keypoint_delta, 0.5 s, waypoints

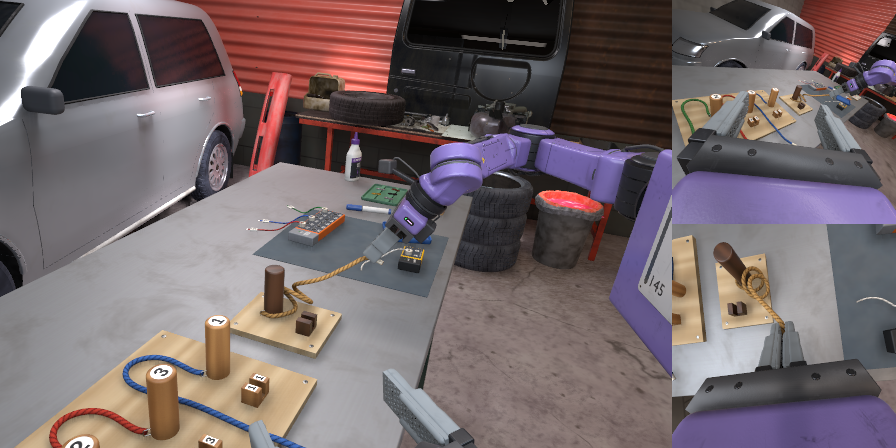R 99 362 769, -53 83 17, 31 0 95, 6. L 20 253 257, -44 7 90, 89 -13 44, 94. Camera 495, 3 38 93, 100 -8 0

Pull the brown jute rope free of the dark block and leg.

R493486377503502500497502488 L500500500500500500500500500
